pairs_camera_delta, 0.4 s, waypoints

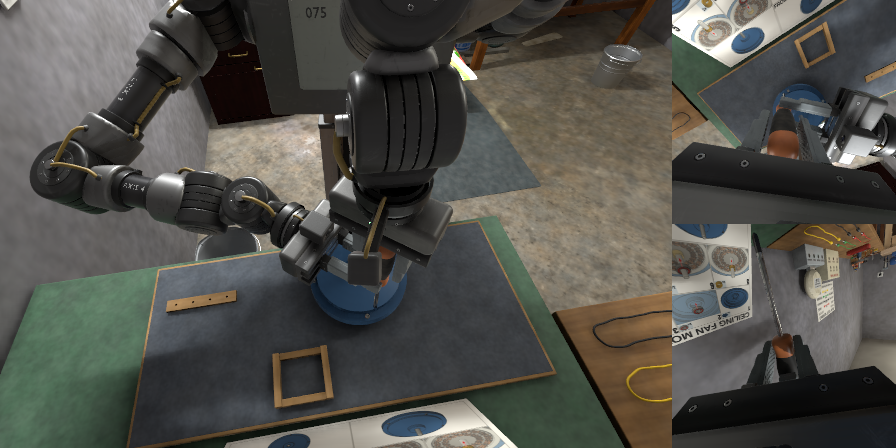R 56 65 440, 86 44 -27, 51 -71 48, 26. L 55 47 411, 4 58 81, -84 -42 34, 40. Base. Camera 672, -4 -58 -81

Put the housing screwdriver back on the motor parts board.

R: position x=+0 y=+0 z=-1 rotation rx=-0.1 ry=+0.0 rz=+0.0 grip=-26 | L: position x=+0 y=-5 z=-7 grip=+14 | base forward=+0 left=+0 turn_left=+0.0
